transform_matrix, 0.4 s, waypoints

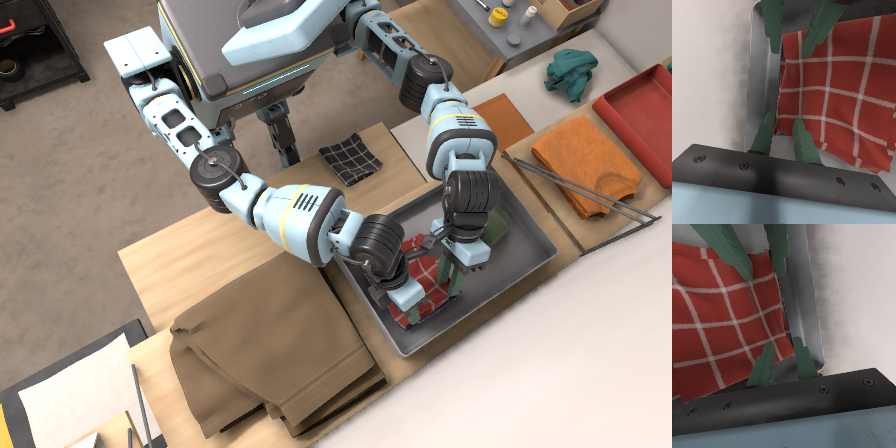R 745 -53 1174, 53 17 -83, 85 0 53, 26. L 744 46 1176, 49 -26 -83, -84 12 -53, 26. Base. Camera 746 -314 1988, -25 27 -93, 53 84 10
right matrix: -0.094 0.845 0.526 0.745 0.985 0.001 0.174 -0.053 0.146 0.534 -0.832 1.174; gripper: 0.026
left matrix: -0.235 -0.837 0.494 0.744 -0.959 0.116 -0.259 0.046 0.160 -0.535 -0.830 1.176; gripper: 0.026
base: 0.000 0.000 0.000

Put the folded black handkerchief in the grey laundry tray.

right matrix: -0.105 0.787 0.608 0.765 0.985 -0.002 0.172 -0.054 0.137 0.617 -0.775 1.176
left matrix: -0.250 -0.783 0.570 0.763 -0.957 0.109 -0.269 0.047 0.149 -0.612 -0.777 1.178
